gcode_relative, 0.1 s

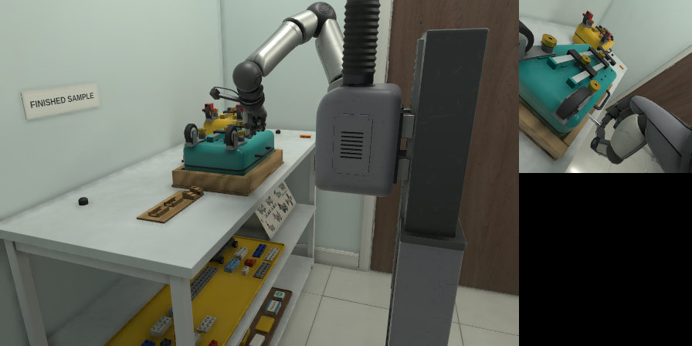R 345 -158 920, 12 0 -99, -1 -100 0, 4, tips 15 26 90, 15 47 92, 6 38 52, -8 36 47. Base. Camera -31 799 1153, 33 -89 -31, -94 -34 -1

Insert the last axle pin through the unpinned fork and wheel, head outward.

G91 G1 X1.3 Y0.0 Z-0.3 A0.1 B-1.1 C0.0 S0.0
